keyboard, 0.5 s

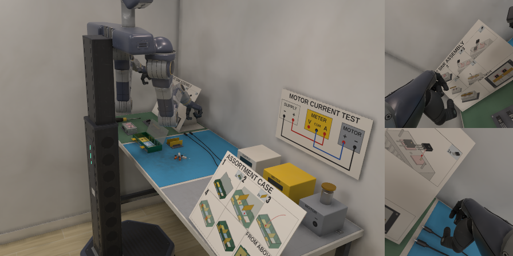R 41 710 1947, 4 100 5, 88 -6 48, 13, tips 18 27 107, 17 67 108, 6 43 74, -10 40 66, -21 39 60. L -245 549 2151, 10 94 33, -83 26 -49, 12, tips 17 -28 106, 17 -66 108, 6 -43 74, -10 -41 66, -22 -39 59. Base. Camera 811, 2 36 93, 100 -4 0

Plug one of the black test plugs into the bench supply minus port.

R> a6 f42 w12 k2 j2 x1
